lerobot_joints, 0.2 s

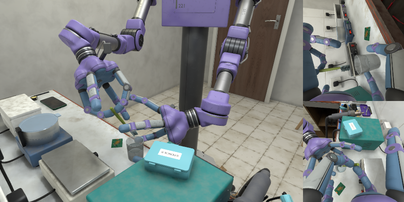R joints 44 0 61 67 -96 100, 811 -91 951, 36 62 -70, 45 -77 -45, 2, tips 0 -11 163, 132 0 169, 0 11 162, -121 0 174. L joints 36 -7 43 89 -71 -29, 758 -67 841, 36 -88 -31, -74 -6 -67, 187, tips 0 66 176, 140 0 160, 0 -140 160, -68 0 180. Camera 1251 175 1231, -85 -31 -43, -33 94 -2
{"right_j1.pos": 43.7, "right_j2.pos": -0.3, "right_j3.pos": 60.9, "right_j4.pos": 67.4, "right_j5.pos": -95.9, "right_j6.pos": 99.8, "right_grip.pos": 1, "right_thumb_x.pos": 0.0, "right_thumb_y.pos": -10.5, "right_thumb_z.pos": 162.6, "right_index_x.pos": 131.8, "right_index_y.pos": 0.0, "right_index_z.pos": 169.2, "right_middle_x.pos": -0.3, "right_middle_y.pos": 11.0, "right_middle_z.pos": 162.4, "right_ring_x.pos": -121.0, "right_ring_y.pos": 0.3, "right_ring_z.pos": 174.4, "left_j1.pos": 35.6, "left_j2.pos": -7.5, "left_j3.pos": 42.7, "left_j4.pos": 89.1, "left_j5.pos": -71.0, "left_j6.pos": -28.5, "left_grip.pos": 95, "left_thumb_x.pos": 0.0, "left_thumb_y.pos": 66.0, "left_thumb_z.pos": 176.4, "left_index_x.pos": 140.3, "left_index_y.pos": 0.0, "left_index_z.pos": 160.4, "left_middle_x.pos": 0.0, "left_middle_y.pos": -140.2, "left_middle_z.pos": 160.4, "left_ring_x.pos": -68.0, "left_ring_y.pos": 0.1, "left_ring_z.pos": 180.0}

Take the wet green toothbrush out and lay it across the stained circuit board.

{"right_j1.pos": 44.0, "right_j2.pos": -0.3, "right_j3.pos": 61.8, "right_j4.pos": 67.8, "right_j5.pos": -97.0, "right_j6.pos": 101.0, "right_grip.pos": 0, "right_thumb_x.pos": 0.0, "right_thumb_y.pos": -8.1, "right_thumb_z.pos": 160.4, "right_index_x.pos": 132.2, "right_index_y.pos": 0.0, "right_index_z.pos": 168.9, "right_middle_x.pos": -0.1, "right_middle_y.pos": 7.3, "right_middle_z.pos": 159.7, "right_ring_x.pos": -120.9, "right_ring_y.pos": 0.3, "right_ring_z.pos": 174.5, "left_j1.pos": 34.9, "left_j2.pos": -7.2, "left_j3.pos": 44.1, "left_j4.pos": 89.0, "left_j5.pos": -71.6, "left_j6.pos": -27.6, "left_grip.pos": 96, "left_thumb_x.pos": 0.0, "left_thumb_y.pos": 66.1, "left_thumb_z.pos": 176.3, "left_index_x.pos": 140.2, "left_index_y.pos": 0.0, "left_index_z.pos": 160.5, "left_middle_x.pos": 0.0, "left_middle_y.pos": -140.1, "left_middle_z.pos": 160.6, "left_ring_x.pos": -71.5, "left_ring_y.pos": 0.1, "left_ring_z.pos": 179.0}
